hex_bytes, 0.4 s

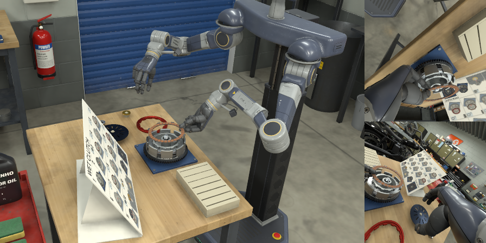R -115 763 1473, -12 95 -28, -37 -31 -88, 60, tips 15 10 125, 24 84 125, 6 84 126, -10 40 66, -22 39 59. L 46 838 1311, -90 9 -42, -2 -99 -16, 0, tips 15 -41 124, 17 -53 125, 6 -45 63, -10 -43 56, -22 -42 51. Base. Camera 950, 3 53 85, 100 -5 0

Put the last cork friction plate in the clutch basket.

80080080080080080060A80080080080080080080080080080080080080080080080F7DF8068158017EAFFF800800800800800800800800800800800800800800800800800800
